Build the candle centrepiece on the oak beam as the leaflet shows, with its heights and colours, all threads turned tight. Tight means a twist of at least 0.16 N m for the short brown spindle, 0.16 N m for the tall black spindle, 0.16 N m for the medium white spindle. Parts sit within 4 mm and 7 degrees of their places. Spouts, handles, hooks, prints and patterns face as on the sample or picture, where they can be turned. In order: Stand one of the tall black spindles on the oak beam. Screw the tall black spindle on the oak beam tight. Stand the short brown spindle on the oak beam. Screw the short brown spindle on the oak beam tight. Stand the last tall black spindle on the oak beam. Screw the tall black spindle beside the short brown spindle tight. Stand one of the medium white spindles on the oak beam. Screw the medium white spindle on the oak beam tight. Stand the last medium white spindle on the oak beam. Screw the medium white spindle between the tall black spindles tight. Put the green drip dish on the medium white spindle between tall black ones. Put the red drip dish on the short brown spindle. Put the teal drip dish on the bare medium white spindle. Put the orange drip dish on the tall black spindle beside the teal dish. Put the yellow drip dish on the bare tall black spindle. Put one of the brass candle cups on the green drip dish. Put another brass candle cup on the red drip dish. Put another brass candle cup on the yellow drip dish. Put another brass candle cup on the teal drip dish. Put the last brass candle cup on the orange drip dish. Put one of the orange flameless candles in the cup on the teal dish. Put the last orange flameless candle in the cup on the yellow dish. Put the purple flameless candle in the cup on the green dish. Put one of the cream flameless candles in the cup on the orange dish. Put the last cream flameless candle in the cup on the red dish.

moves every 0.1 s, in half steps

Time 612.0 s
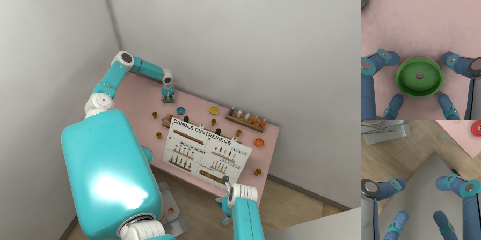C557 R549713291500600500587500451052t500468624i533500623m500532623r468500623e529621232 L481786484500600499435499424070t500541623i541500623m500458623r458500623e429687464

L500510500t500495500i495500500m500505500r505500500
Lt500495500i495500500m500505500r505500500
Lt500495500i495500500m500505500r505500500
Lt500495500i495500500m500505500r505500500
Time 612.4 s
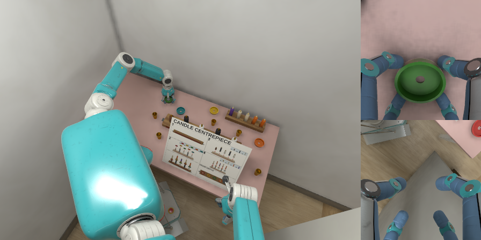C557 R549713291500600500587500451052t500468624i533500623m500532623r468500623e529621232 L481788484500600500435500424057t500535623i535500623m500464623r464500623e429689463

Lt500495500i495500500m500505500r505500500
Lt500499500i498500500m500502500r502500500
Lt500493498i490500497m500511497r511500497
Lt500487495i481500493m500520493r519500493
L499494498t500483494i476500491m500525491r524500491
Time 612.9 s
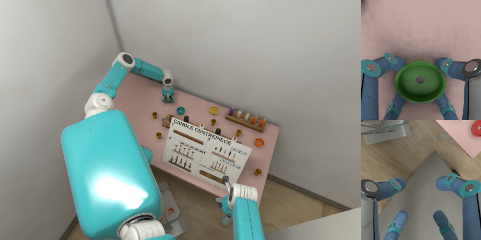C557 R549713291500600500587500451052t500468624i533500623m500532623r468500623e529621232 L481788484500600500435500424053t500532623i533500623m500466623r467500623e429689463

L508474493
L520454486
L542444470m500523492e522464500
L562444456e537468496
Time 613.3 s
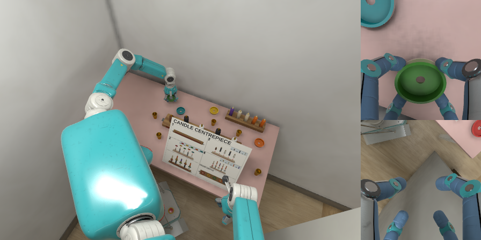C557 R549712291500600500587500451052t500468624i533500623m500532623r468500623e529621232 L486780481500600500435500424052t500532623i533500623m500467623r467500623e431684464

L574446447e540480493
L576450446e548488490
L572450443
L569450440
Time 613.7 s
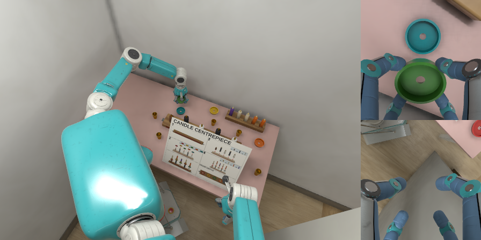C557 R549713291500600500587500451052t500468624i533500623m500532623r468500623e529621232 L505768468500600500435500424052t500532623i533500623m500467623r467500623e441679462

L562450434
L557450428
L552450426
L547452423
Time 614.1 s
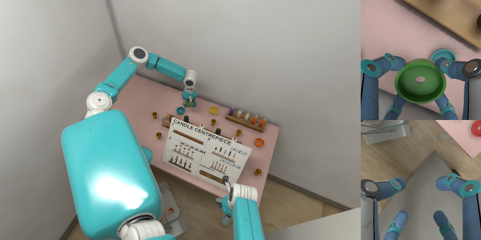C557 R549713291500600500587500451052t500468624i533500623m500532623r468500623e529621232 L516759454500600500435500424052t500532623i533500623m500467623r467500623e450676458

L543452418
L540452417
L538450416
L534450413e544470470
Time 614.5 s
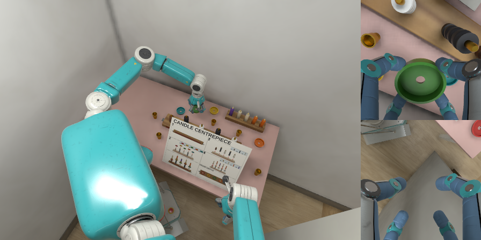C557 R549713291500600500587500451052t500468624i533500623m500532623r468500623e529621232 L526748434500600500435500424052t500532623i533500623m500467623r467500623e459672453

Re500500500 L533452414e543472468
L529454415
L523460428
L517470444
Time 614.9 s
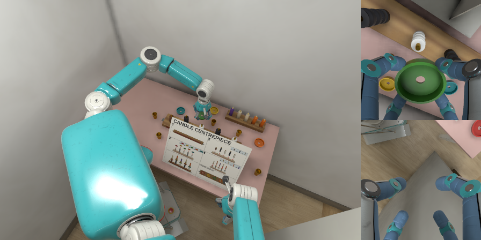C557 R549713291500600500587500451052t500468624i533500623m500532623r468500623e529621232 L532739418500600500435500424052t500532623i533500623m500467623r467500623e468667446

L509480468
L502492488
hold
hold
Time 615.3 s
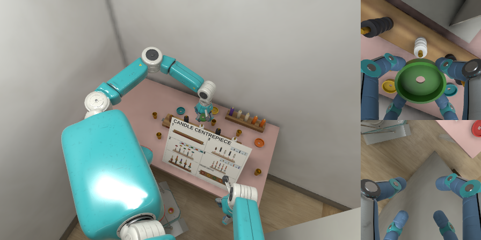C557 R549713291500600500587500451052t500468624i533500623m500532623r468500623e529621232 L533738415500600500435500424052t500532623i533500623m500467623r467500623e470666444

L497528499
L499560498
L500574500
L500568500
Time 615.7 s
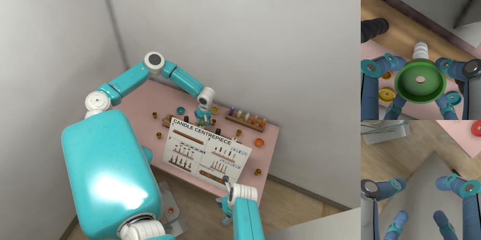C557 R549713291500600500587500451052t500468624i533500623m500532623r468500623e529621232 L534751415500600500435500424052t500532623i533500623m500467623r467500623e471672444

L497546499
L497524499
L499514498
L499512498
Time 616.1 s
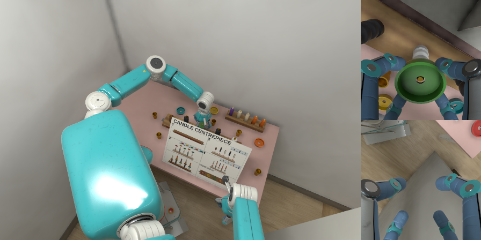C557 R549713291500600500587500451052t500468624i533500623m500532623r468500623e529621232 L534757415500600500435500424052t500532623i533500623m500467623r467500623e472677443

L498514501
L498514501
L497514499
L499512498
